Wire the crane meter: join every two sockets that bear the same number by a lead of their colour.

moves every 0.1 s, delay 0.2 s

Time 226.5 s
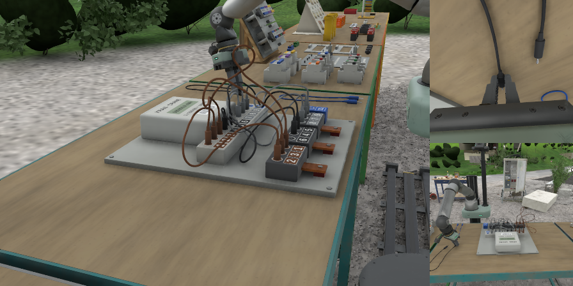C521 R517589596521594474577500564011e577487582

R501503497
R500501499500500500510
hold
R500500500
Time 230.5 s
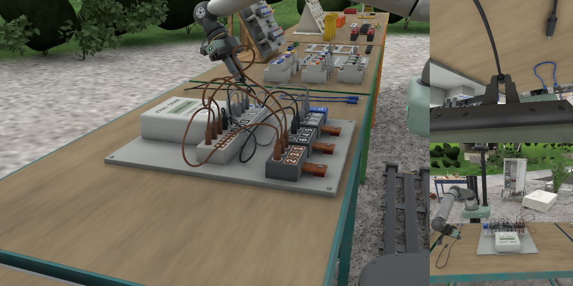C521 R518573591544580460569498572011e572502584

R497444494514500512500
R497450485515501512500
R497462471515501512500
R496475458514500512500
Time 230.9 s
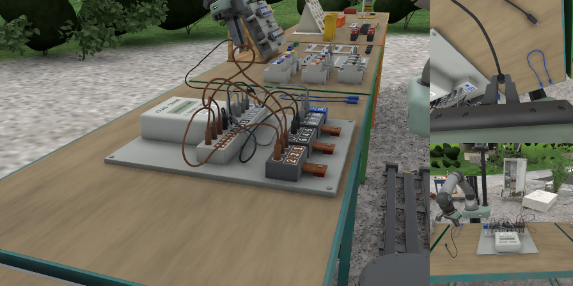C521 R517548589527594478570497572011e583474575

R496487448514500513500
R496495442514501513500
R497499440514501513500
R496500440514500513500
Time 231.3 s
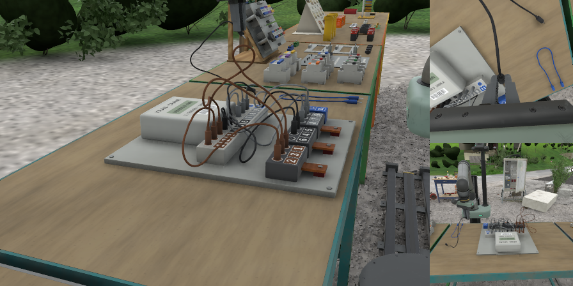C521 R516538569507600500571495570011e596455559

R496499440513500513500
R496499439513501513500e513492468
R497498439514501513500e509496468
R497499440514501514500
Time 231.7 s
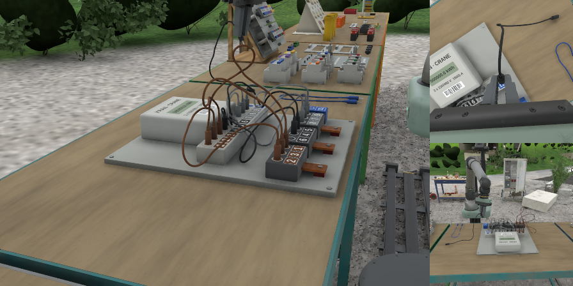C521 R515538546489598518572496569011e606447542

R497502441513501514500
R497507444513500513500
R497519454513500512500
R497531465511501512500
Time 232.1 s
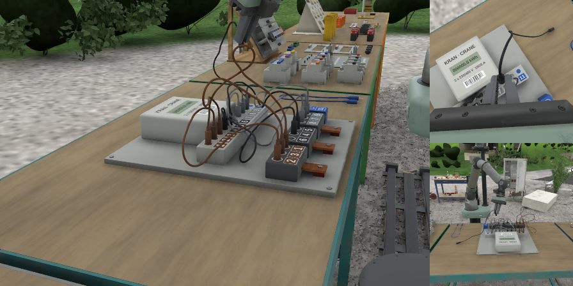C521 R515538516467586539574498567011e609447527

R498545479508501509500
R499553490506500506500
R498552497503500504500
R498545500501500502500
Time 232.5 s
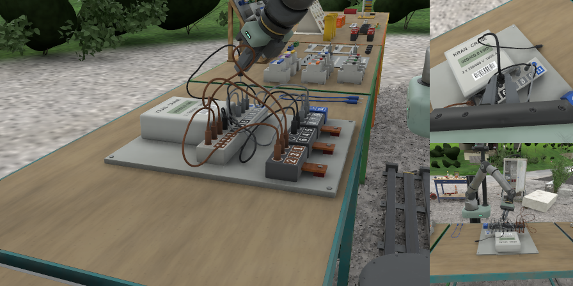C521 R514554503455573552575499566011e604455510

R497532502
R495519503
R495509503500500500500
R495504503
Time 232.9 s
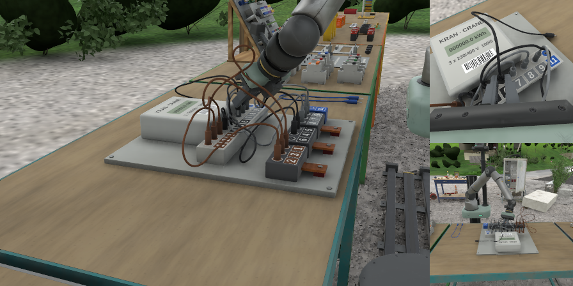C521 R512572502453571553575500566011e597465501

hold
hold
hold
hold
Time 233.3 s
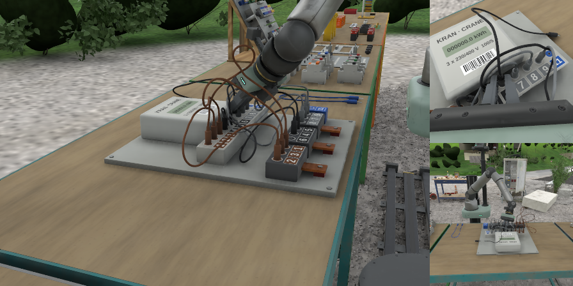C521 R511573503453571553575500566011e595467500

R499501500
R499502500
R499505500
R500507500
R500509500
R500511500
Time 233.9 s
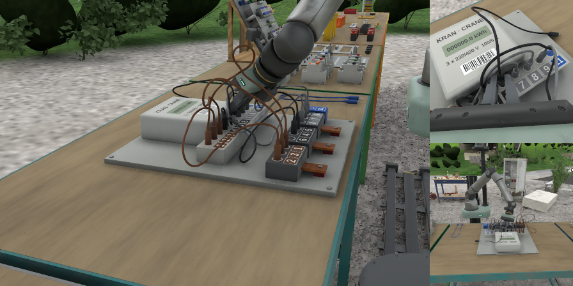C521 R511574503453571553575500566011e595468500

R500513500
R500514500
hold
hold
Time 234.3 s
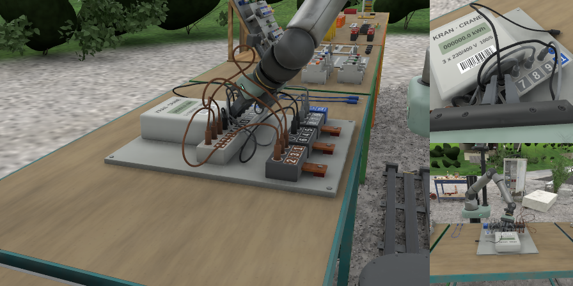C521 R511577504453570554575500566011e594470498

R500505500
R500501500
R500500500
hold
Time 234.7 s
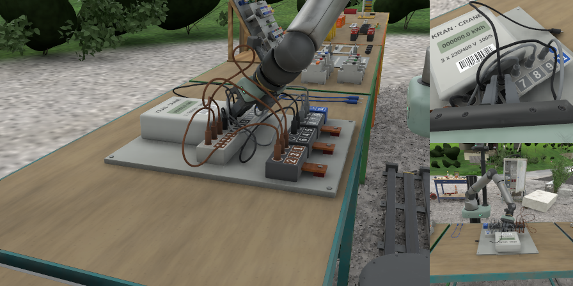C521 R511578504453570554575500566011e594470498

hold
R500500499500500499510
hold
hold
hold
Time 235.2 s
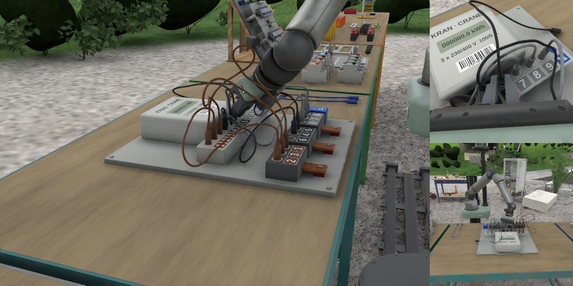C521 R511578504454571553575499566019e594470498

R501498500
R502495498
R504488495
R506477492
